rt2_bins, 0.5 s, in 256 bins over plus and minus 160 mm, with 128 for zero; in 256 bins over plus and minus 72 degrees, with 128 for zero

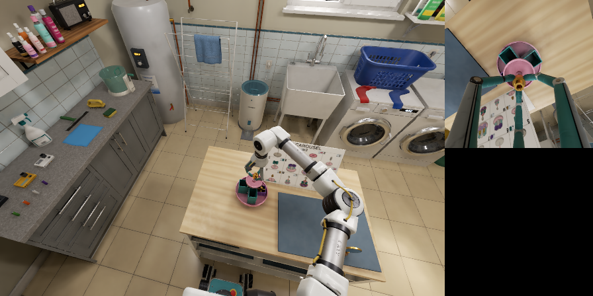R 598 -66 217, 0 -1 -100, 90 45 0, 23, tips 0 -16 198, 15 10 199, -17 9 199. Base. Camera 56 8 1109, 61 12 -78, 19 -98 0

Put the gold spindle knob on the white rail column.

0 127 128 115 129 129 128 244 128 128 128 128 128 128 128 128 128 128 128 128
